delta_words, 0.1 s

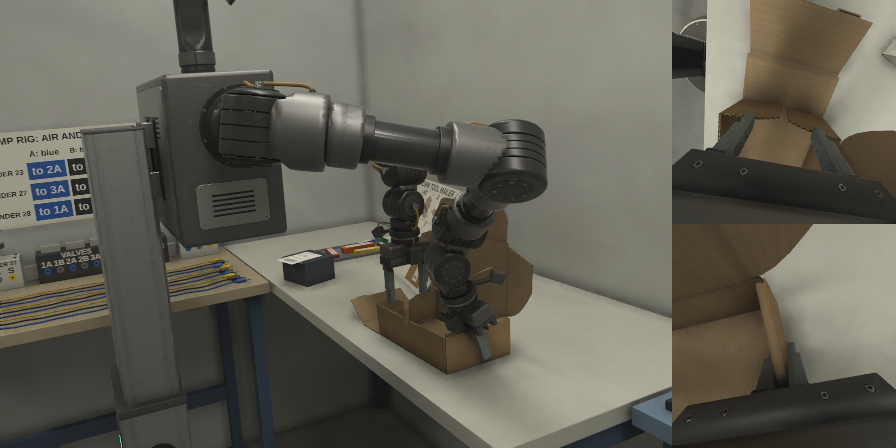R 254 515 1115, 33 93 15, 45 -1 -89, 10. L 134 454 1330, 0 100 0, 88 0 47, 78. Base. Camera 540, -1 21 98, 100 7 0

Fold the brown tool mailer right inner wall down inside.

R right 4 down 2 tipaway 2 tipright 7 close 2 L left 3 down 13 near 1 tipaway 0 open 2 B500500500
